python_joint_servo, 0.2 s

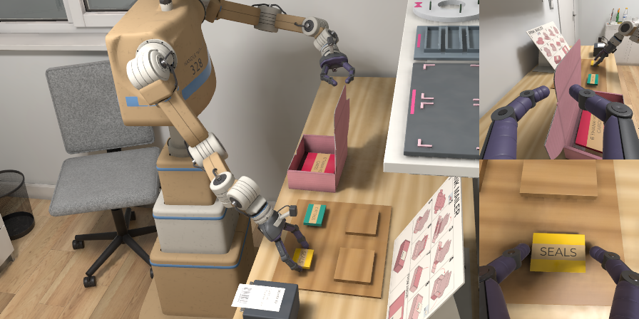R joints 26 -4 67 89 -29 -76 57, 441 -522 31, 59 -7 -81, -11 -99 0, 76, tips 0 -45 146, 0 47 147. L joints 61 32 -63 72 -35 29 136, 533 53 263, 24 -95 -20, -97 -22 -8, 24, tips 0 21 146, 0 -20 147. Torso joints 555. Base. Camera 605 -1792 1140, -19 83 -53, 98 16 -11
right.servo_j([0.453, -0.077, 1.167, 1.561, -0.506, -1.325, 0.994])
right.gripper.move(0.076)
right.move_thumb(0.000, -0.045, 0.146)
right.move_index(0.000, 0.047, 0.147)
left.servo_j([1.067, 0.561, -1.091, 1.265, -0.604, 0.509, 2.366])
left.gripper.move(0.024)
left.move_thumb(0.000, 0.021, 0.146)
left.move_index(0.000, -0.020, 0.147)
torso.move(0.555)
base.move(0.000, 0.000, 0.000)

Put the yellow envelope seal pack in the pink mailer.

right.servo_j([0.444, -0.070, 1.158, 1.542, -0.498, -1.310, 0.992])
right.gripper.move(0.071)
right.move_thumb(0.000, -0.046, 0.146)
right.move_index(0.000, 0.042, 0.147)
